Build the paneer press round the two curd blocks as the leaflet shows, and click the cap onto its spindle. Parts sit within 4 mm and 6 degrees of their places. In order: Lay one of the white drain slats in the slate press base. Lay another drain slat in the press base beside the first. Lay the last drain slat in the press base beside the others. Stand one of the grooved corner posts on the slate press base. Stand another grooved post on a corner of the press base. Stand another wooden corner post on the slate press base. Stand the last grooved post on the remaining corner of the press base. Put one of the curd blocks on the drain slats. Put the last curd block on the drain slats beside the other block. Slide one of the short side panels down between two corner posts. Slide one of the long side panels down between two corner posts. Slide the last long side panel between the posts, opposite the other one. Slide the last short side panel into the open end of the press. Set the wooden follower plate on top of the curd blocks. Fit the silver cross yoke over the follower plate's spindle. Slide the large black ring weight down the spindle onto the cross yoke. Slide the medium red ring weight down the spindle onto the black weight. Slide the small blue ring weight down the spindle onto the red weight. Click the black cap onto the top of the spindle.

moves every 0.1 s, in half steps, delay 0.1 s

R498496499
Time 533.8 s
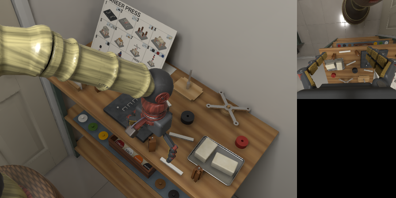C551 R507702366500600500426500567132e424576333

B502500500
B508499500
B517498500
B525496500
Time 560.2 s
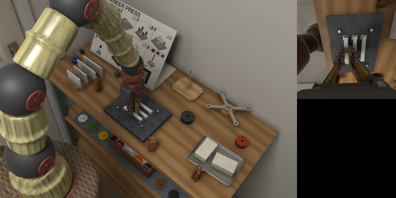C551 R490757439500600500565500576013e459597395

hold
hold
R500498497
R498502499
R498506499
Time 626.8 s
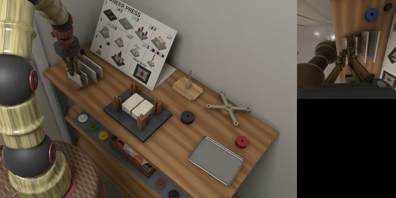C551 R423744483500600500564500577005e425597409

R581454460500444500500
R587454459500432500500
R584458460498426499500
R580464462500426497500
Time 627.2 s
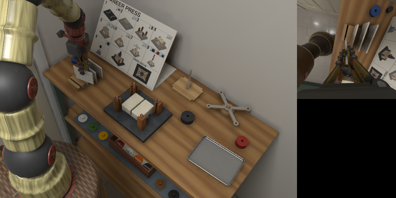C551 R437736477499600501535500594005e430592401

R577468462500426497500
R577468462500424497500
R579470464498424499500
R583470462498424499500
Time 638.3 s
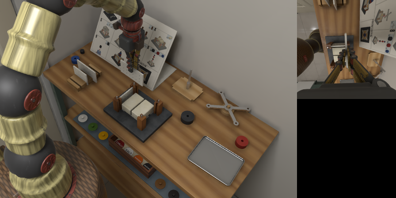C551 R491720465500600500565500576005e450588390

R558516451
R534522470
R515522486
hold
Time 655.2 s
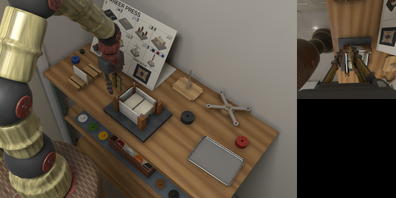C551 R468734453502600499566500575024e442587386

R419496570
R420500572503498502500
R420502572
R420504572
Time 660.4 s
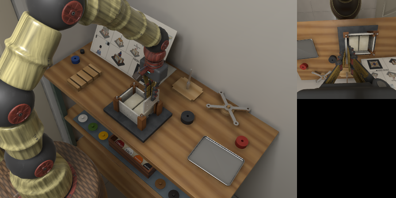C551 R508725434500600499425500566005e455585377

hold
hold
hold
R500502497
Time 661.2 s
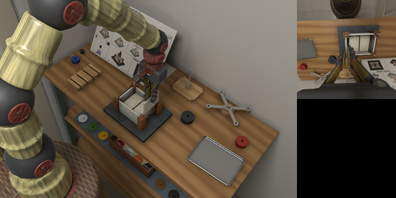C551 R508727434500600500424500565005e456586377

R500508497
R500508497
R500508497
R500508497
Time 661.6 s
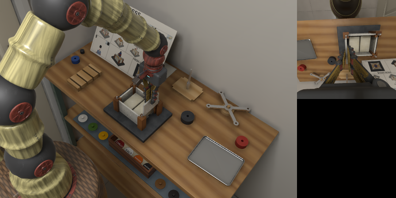C551 R508730434500600500424500565005e457587378

R500506497
R500502497
hold
hold
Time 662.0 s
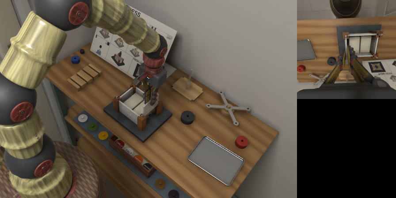C551 R508731434500600500424500565005e457587379

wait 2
R501512496
R501528496
R500548497
R501556498
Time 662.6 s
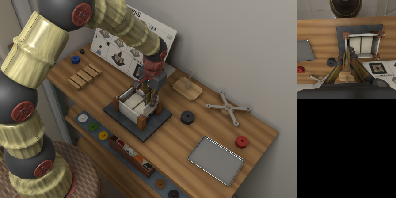C551 R508735434500600500424500565005e459589381

R500556497
R500546497
R500532497
R500520497
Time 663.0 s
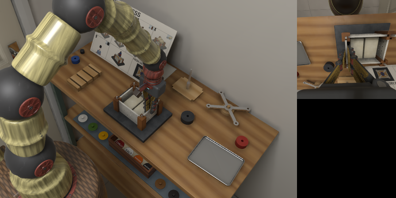C551 R508747434500600499424500565005e463594386

R500506497
hold
hold
R500500497500500500510
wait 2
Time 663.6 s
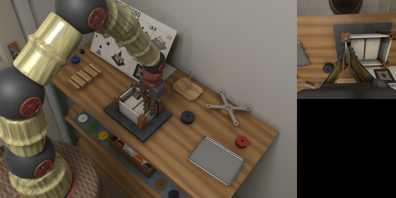C551 R508748434500600500424500565005e464595387

hold
hold
hold
hold
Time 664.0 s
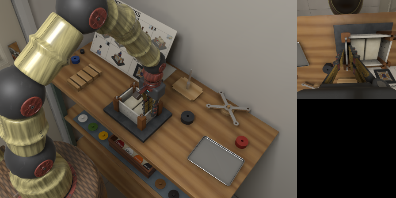C551 R508749434500600499424500565016e465596387

hold
hold
R501478498
R503456500500500500524
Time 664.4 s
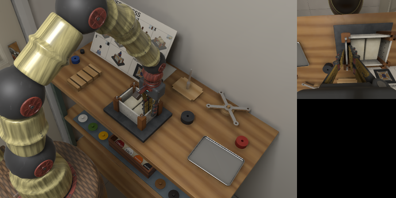C551 R508749434500600500424500565016e465595387

R515436511
R525434523
R546438549
R564446569
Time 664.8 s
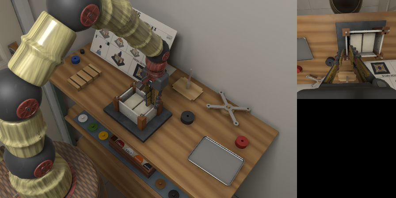C551 R512737437500600500424500565025e462591384

R575456580
R577464581
R575470580
R575472580503502500500
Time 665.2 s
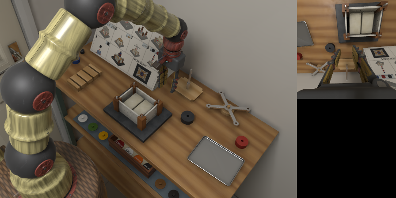C551 R527729454500600499424500566040e468595391

R577478584
R577482584
R574492579
R567498571
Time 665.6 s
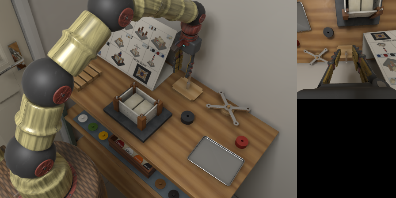C551 R543725472499600499425500566040e478605402

R549506551
R530508530
R513506509
hold
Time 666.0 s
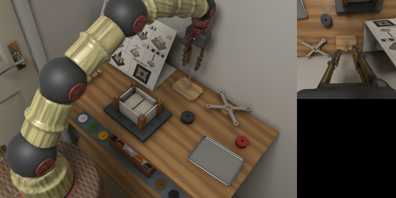C551 R552727482499600499425500566040e485616410

hold
R500496497
hold
R501508498
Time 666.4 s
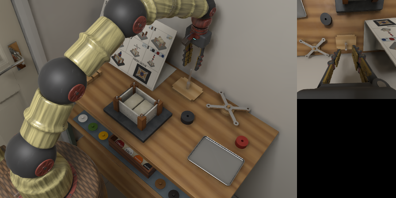C551 R552727482500600500425500566040e485616410

R502524497
R502546494
R502564494
R501578496
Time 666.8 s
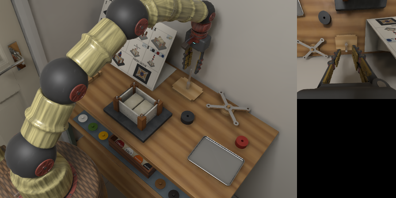C551 R553734481500600500425500566040e486619411

R501584496
R500578497501502498500
R500566497
R498548496
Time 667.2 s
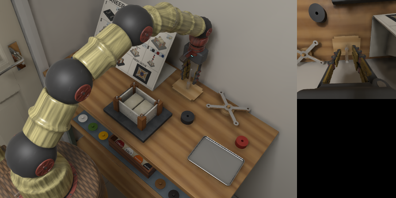C551 R553751481500600500426500567040e490627414

R498530496
R500516497500500500468
R500510497
R500506497
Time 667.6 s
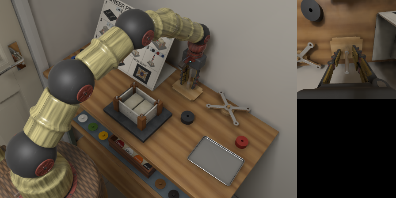C551 R553758481500600499426500567040e491632416

hold
hold
hold
hold
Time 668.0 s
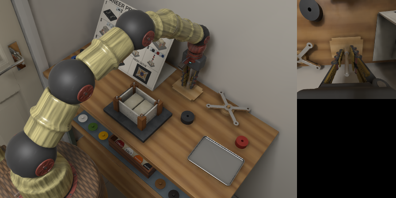C551 R553758481500600499426500567020e491632416

hold
hold
hold
hold
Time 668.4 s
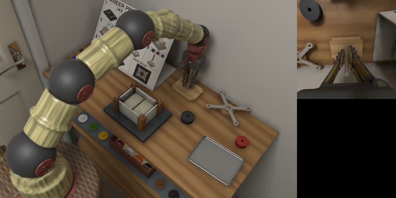C551 R553758481500600500426500567014e491632416

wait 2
R496480495
R492462491
R474438481
R454428468
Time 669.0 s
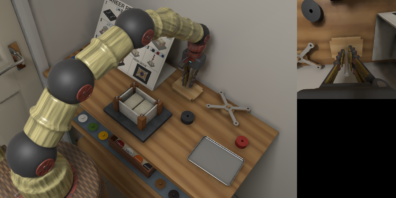C551 R552755481500600500426500567014e490629415

R436422458
R427424451
R422430448499498502500
R419436445
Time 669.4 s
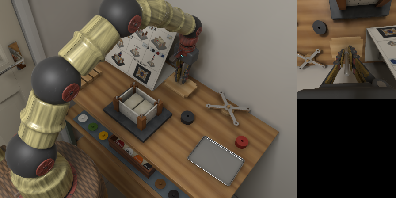C551 R540741474501600500426500567014e481613407

R415444443
R413448443
R411456439499498502500
R409462438
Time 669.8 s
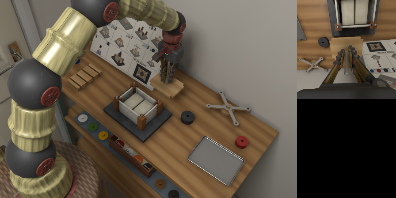C551 R523730463501600500425500566014e468598396

R406474436
R406484439
R417500447
R435512457
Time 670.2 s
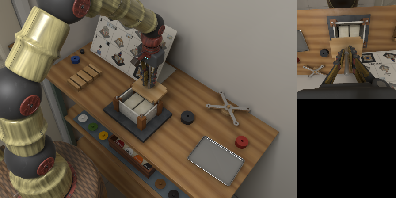C551 R504725451501600501424500565014e455588385

R461520472
R483520485
R495514494
hold
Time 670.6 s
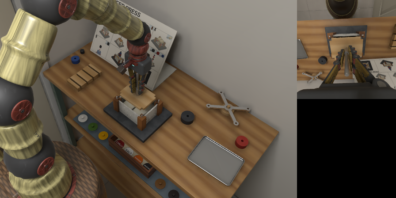C551 R495728445500600500424500565014e451587382

hold
hold
hold
hold
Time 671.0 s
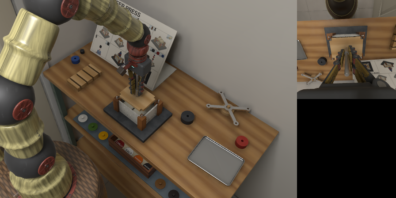C551 R494729445500600500424500565014e451587382

R504500498
R504506498500502500500
R502508497
R500508497
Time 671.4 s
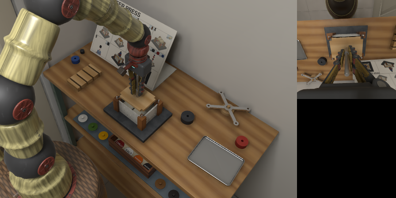C551 R495730445500600500425500566014e452587383

R500506497
R500508497
R500508497
R500508497
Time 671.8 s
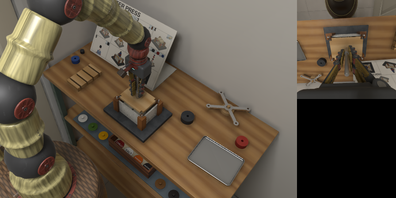C551 R495733445500600500425500566014e453588384

R500508497
R501508496
R501508496
R500506497
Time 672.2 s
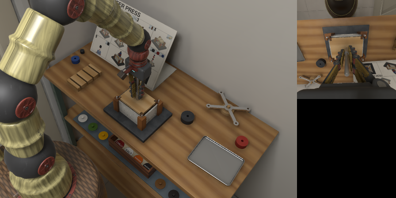C551 R495736445500600500425500566014e454590386

R500506497
R501508498
R501508498
R500508497
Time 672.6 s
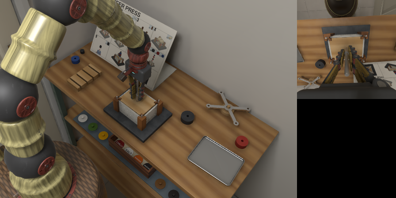C551 R495738445500600500425500566014e454590387

R500506497
R500508497
R500508497
R501508496
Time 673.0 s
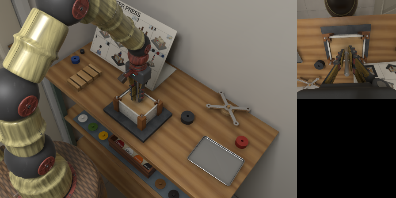C551 R495741445500600500425500566014e455592389

hold
hold
R500496497
hold
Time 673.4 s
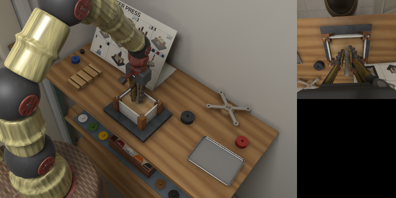C551 R495742445500600500425500566014e456592389

R500498497500500500516
hold
hold
hold
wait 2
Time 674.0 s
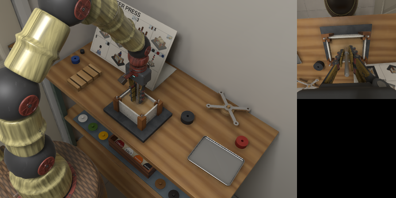C551 R495742445500600500425500566021e456592389

R500496497
hold
hold
R500480497
R500462497
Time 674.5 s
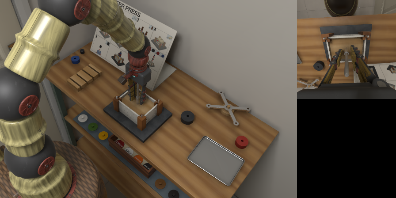C551 R495742445500600500425500566030e456592389

R504452501
R509456504500500500534
R527464525500498500500
R545474540499492502500
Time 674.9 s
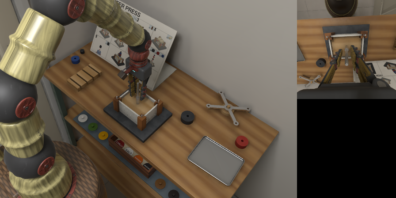C551 R496734446500600500425500566030e454589386

R566482556499480502500
R578488560500470500500
R581492552501464498500
R578494542503462500500
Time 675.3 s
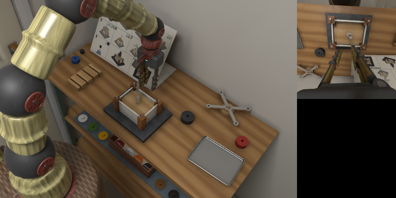C551 R508730457500600499417500556038e460593392

R574496534503460500500
R573500529501460498500
R572504523501462498500
R572504520501462498500
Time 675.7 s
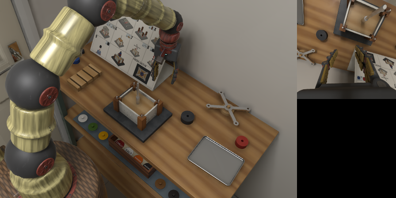C551 R524731465499600499405499531064e469600398

R569506514501462498500
R570506509501462498500
R568508505501462498500
R572508503503462500500
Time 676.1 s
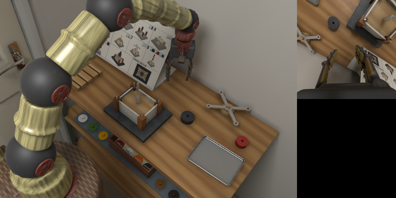C551 R538732468499600499400499504064e478607403

R570510499503462500500
R571512495501462498500
R569512491502462497500
R568514488501462498500
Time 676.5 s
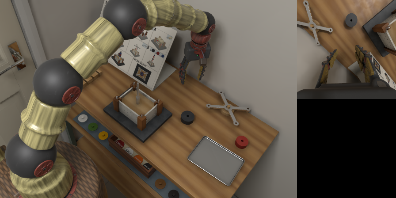C551 R555735469499600499404499474064e489616405

R571516485501462498500
R573518482501462498500
R573522474501462498500
R577522470501462498500
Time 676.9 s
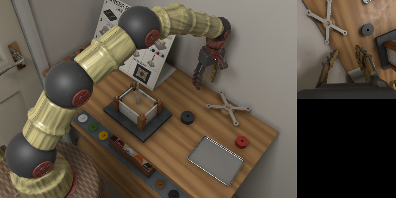C551 R567739466499600499413499451064e495623405

R577526462501462498500
R581530458501464498500
R576534454501470498500
R566536454501480498500
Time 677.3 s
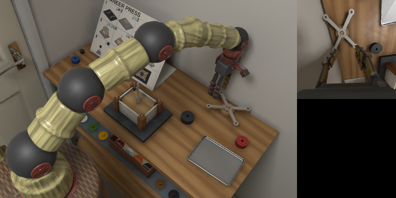C551 R584745459499600499429499430064e505633403

R544530463500490497500
R525522476
R507508490
hold
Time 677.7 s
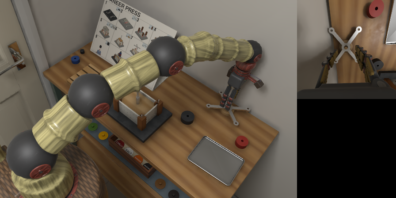C551 R594752452499600499436499423064e512641400

R496496499501500498500
hold
hold
hold
